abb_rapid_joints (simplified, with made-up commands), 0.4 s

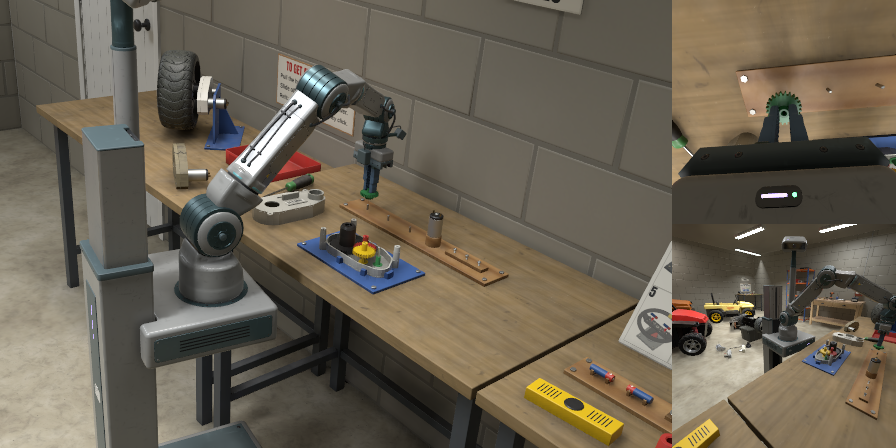R joints -1 40 32 81 -22 65 26, 602 210 82, -1 0 -100, 18 -98 0, 13. Torso joints 449. Base. Camera -498 -1463 888, 47 78 -42, 87 -48 7
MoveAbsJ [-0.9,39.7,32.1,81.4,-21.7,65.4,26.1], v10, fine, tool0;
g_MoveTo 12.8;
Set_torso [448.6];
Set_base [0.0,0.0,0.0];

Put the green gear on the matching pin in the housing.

MoveAbsJ [9.1,30.0,33.6,93.3,-17.9,62.7,19.3], v300, fine, tool0;
g_MoveTo 0.0;
Set_base [0.2,0.0,0.0];
